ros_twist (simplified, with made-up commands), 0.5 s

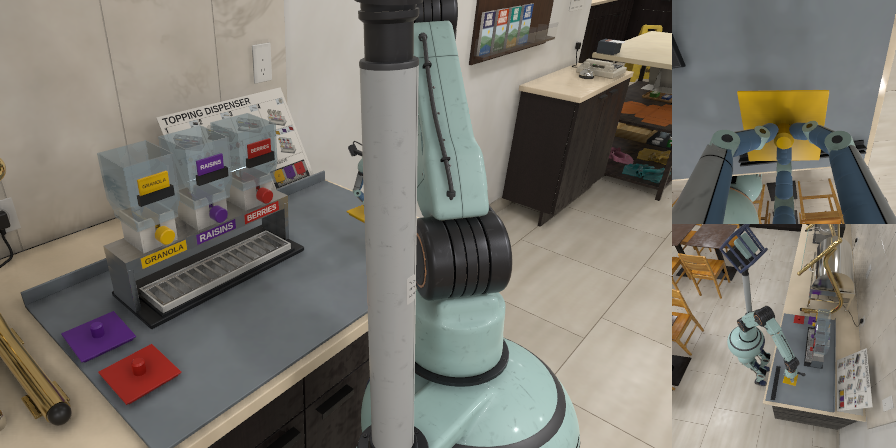R 396 -310 109, 0 0 -100, -58 -81 0, 15, tips 0 -16 146, 14 8 146, -13 8 146. Base. Camera -340 590 698, 61 -63 -49, -71 -70 1

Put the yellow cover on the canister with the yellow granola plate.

twist: {linear: {x: 0.038, y: 0.132, z: 0.231}, angular: {x: -0.01, y: -0.01, z: 0.04}}
gripper: {position: 0.024}
thumb: {thumb_x: 0.000, thumb_y: 0.012, thumb_z: -0.010}
index: {index_x: -0.014, index_y: -0.009, index_z: -0.018}
middle: {middle_x: 0.014, middle_y: -0.010, middle_z: -0.018}
cmd_vel: {linear: {x: 0.000, y: 0.000}, angular: {z: 0.000}}
